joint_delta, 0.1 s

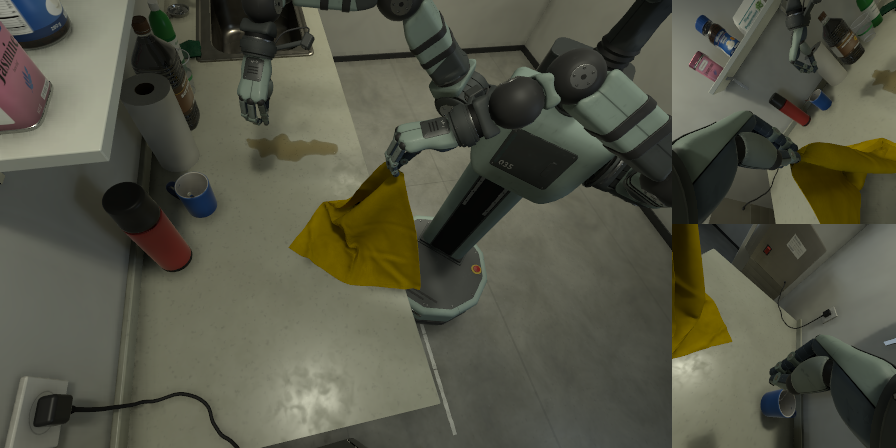R joints 159 32 -52 60 -71 -51 -13, 453 -517 264, 2 1 -100, 92 38 2, 0, tips 12 34 105, 18 41 105, 3 42 105, -11 42 102. L joints 129 -8 103 71 64 -4 -49, 430 -233 309, 17 -21 -96, -57 78 -27, 0, tips 12 -31 106, 17 -42 105, 4 -40 106, -10 -38 102. Torso joints 695. Camera 822 -136 755, -44 -22 -87, -55 83 7

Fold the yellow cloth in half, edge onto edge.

Rt501503499i500500500m500499499r500501500 L507502495472482498483500t502483495i499508497m501505497r500500500
